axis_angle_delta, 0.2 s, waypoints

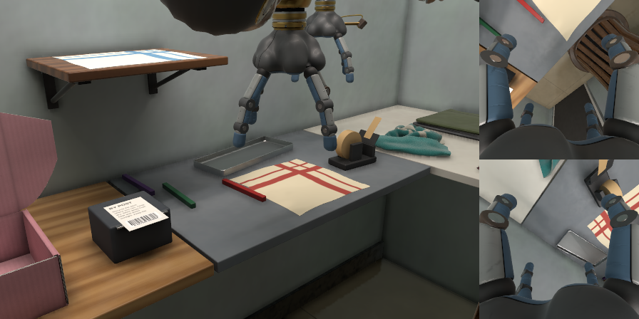R 674 -215 235, 0 0 -100, 0 100 0, 195, tips 0 -110 179, 109 0 179, 0 109 179, -109 0 179. L 336 230 213, 0 0 -100, 0 -100 0, 195, tips 0 110 179, 110 0 179, 0 -110 179, -110 0 179. Base. Camera -242 752 432, 77 -55 -34, -58 -81 -1

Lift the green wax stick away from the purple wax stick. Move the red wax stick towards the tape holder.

right position: 0.0 0.0 0.0; rotation: -0.39 -0.92 -0.07 0.2
left position: 0.0 0.1 0.0; rotation: -0.75 -0.66 0.00 0.1
base: 0.5 -1.2 1.1
